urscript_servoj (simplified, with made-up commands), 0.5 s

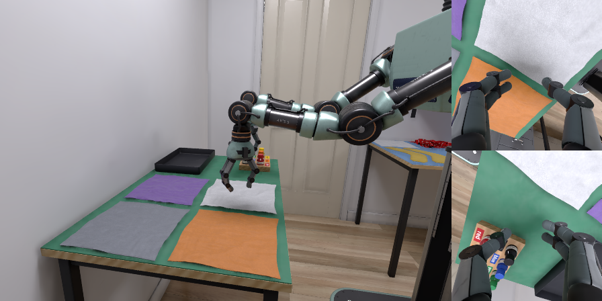R joints 45 -3 59 -2 -104 -31, 634 -210 112, 0 0 -100, 84 54 0, 50, tips 0 -34 145, 12 33 146, -12 33 146. L joints 45 -14 52 -10 -98 38, 626 104 84, 0 0 -100, -87 -49 0, 50, tips 0 34 146, 12 -33 147, -12 -33 147. Torso joints 717. Base. Camera 542 849 386, 17 -96 -24, -98 -18 2
right: servoj([0.7826, -0.0552, 1.0373, -0.0392, -1.8143, -0.5436])
right: rq_move(154)
right: set_thumb([0.000, -0.034, 0.145])
right: set_index([0.012, 0.033, 0.146])
right: set_middle([-0.012, 0.033, 0.146])
left: servoj([0.7812, -0.2495, 0.9136, -0.1762, -1.7051, 0.6689])
left: rq_move(154)
left: set_thumb([0.000, 0.034, 0.146])
left: set_index([0.012, -0.033, 0.147])
left: set_middle([-0.012, -0.033, 0.147])
set_torso([0.717])
set_base([0.000, 0.000, 0.0000])

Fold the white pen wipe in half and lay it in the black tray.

right: servoj([0.7693, -0.1752, 0.9832, -0.1250, -1.7529, -0.1276])
right: rq_move(153)
right: set_thumb([0.000, -0.035, 0.145])
left: servoj([0.7955, -0.2449, 0.8084, -0.1670, -1.6132, 0.3702])
left: set_thumb([0.000, 0.035, 0.146])
